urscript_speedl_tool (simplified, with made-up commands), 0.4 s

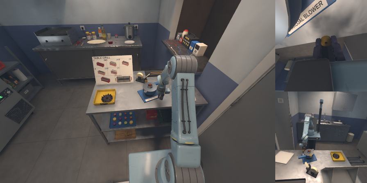R 194 648 595, 0 100 1, 100 0 8, 24. Base. Head -6 44. Camera 1582, 0 70 72, 100 0 0

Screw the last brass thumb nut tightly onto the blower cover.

speedl(in_tool([0.027, -0.055, -0.105, 0.00, 0.00, -2.06]), a=5)
rq_move(190)
set_base([0.000, 0.000, 0.000])
set_head([0.00, 0.00])
